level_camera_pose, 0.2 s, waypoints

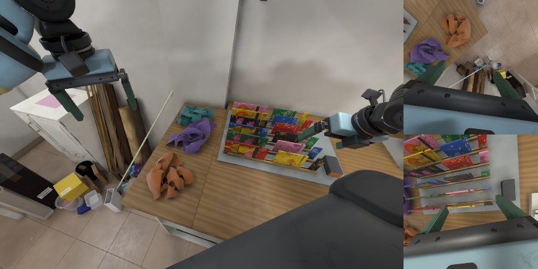R 366 349 299, -6 92 39, 98 14 -16, 110. L -227 222 289, 0 100 0, -94 0 -34, 110. Base. Camera 507, 0 73 68, 100 0 0
R591587325494592539598514484110 L443555322500600500406500466110 B500500500

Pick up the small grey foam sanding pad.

R592589322495593535597514478110 L443556322500600500406500466110
